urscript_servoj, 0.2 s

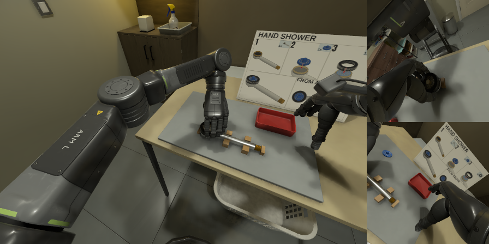R joints 100 59 -66 122 70 -93 58, 490 -232 140, 0 0 -100, 100 0 0, 96, tips 15 -12 123, 21 106 124, 4 106 125, -13 107 122, -28 104 102. L joints 104 3 -91 46 124 -113 -121, 521 28 50, -1 0 -100, 99 15 -1, 55, tips 15 -11 125, 21 -81 125, 4 -80 125, -12 -80 122, -27 -81 110. Torso joints 169. Base. Camera 172 19 430, 67 20 -71, 23 -97 -5
servoj([1.7521, 1.0248, -1.1468, 2.1233, 1.2209, -1.6151, 1.0205]) # right
rq_move(0) # right
set_thumb([0.015, -0.012, 0.123]) # right
set_index([0.021, 0.106, 0.124]) # right
set_middle([0.004, 0.106, 0.125]) # right
set_ring([-0.013, 0.107, 0.122]) # right
set_little([-0.028, 0.104, 0.102]) # right
servoj([1.8111, 0.0551, -1.5924, 0.8012, 2.1691, -1.9793, -2.1188]) # left
rq_move(109) # left
set_thumb([0.015, -0.011, 0.125]) # left
set_index([0.021, -0.081, 0.125]) # left
set_middle([0.004, -0.080, 0.125]) # left
set_ring([-0.012, -0.080, 0.122]) # left
set_little([-0.027, -0.081, 0.110]) # left
set_torso([0.169])
set_base([0.000, 0.000, 0.0000])

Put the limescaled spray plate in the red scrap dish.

servoj([1.7536, 1.0240, -1.1461, 2.1236, 1.2218, -1.6168, 1.0211]) # right
servoj([1.8075, 0.1124, -1.5799, 0.8654, 2.2087, -1.8948, -1.9647]) # left
rq_move(147) # left
set_thumb([0.015, -0.015, 0.124]) # left
set_index([0.021, -0.078, 0.125]) # left
set_middle([0.004, -0.077, 0.125]) # left
set_ring([-0.012, -0.076, 0.122]) # left
set_little([-0.027, -0.079, 0.109]) # left
set_base([0.000, 0.000, -0.0001])
